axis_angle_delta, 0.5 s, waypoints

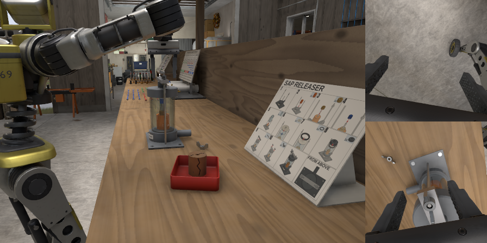R 407 -225 283, 0 0 -100, -77 64 -1, 64. L 160 553 252, 0 0 -100, 0 -100 0, 110. Base. Camera -244 -986 342, 68 70 -23, 71 -70 -1

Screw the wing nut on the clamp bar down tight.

right position: 5.3 1.4 1.2; rotation: -0.08 0.42 -0.91 0.2
base: 0.0 0.0 0.0
